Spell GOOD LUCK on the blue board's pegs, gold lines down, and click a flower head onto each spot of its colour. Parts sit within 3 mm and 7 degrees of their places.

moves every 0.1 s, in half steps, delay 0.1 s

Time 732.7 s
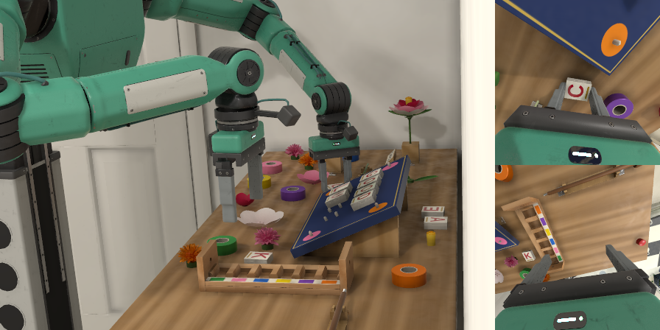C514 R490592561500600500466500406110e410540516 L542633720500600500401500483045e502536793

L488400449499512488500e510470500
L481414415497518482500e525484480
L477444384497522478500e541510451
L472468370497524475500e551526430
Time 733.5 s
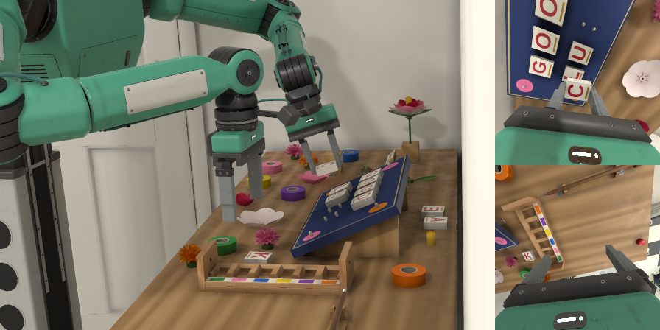C514 R490592561500600500466500406110e411541516 L533611679527596493405528510045e515537776

L483510380502518479500e535538384
L494530401501512484500e521536399
L504540440499506491500
L510538476
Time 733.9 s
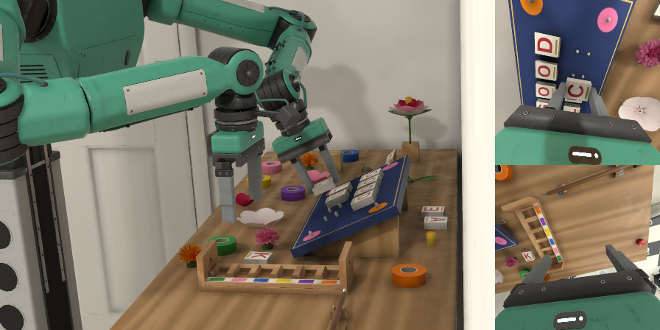C514 R490592561500600500466500406110e411540516 L531615655539591491411540522045e522544752

L510524497
L504510502
L500500503
hold
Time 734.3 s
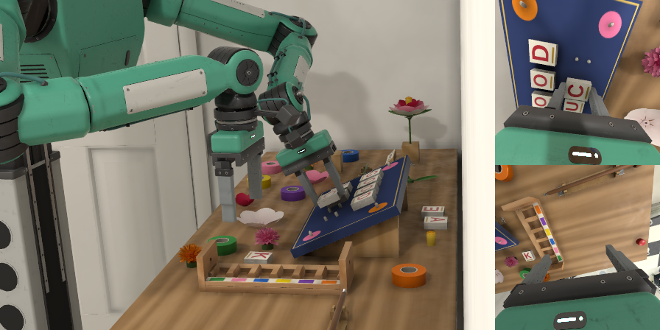C514 R490592561500600500466500406110e410540516 L532619653540591490411541522045e522547748

hold
L501502502500502500500
L502510503
L505514504
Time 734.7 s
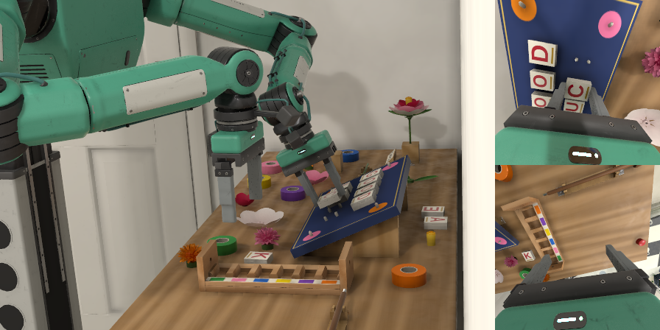C514 R490592561500600500466500406110e410540516 L533619653540591490412541522045e522548748

L504512502
L503510500
L503510500
L503508500
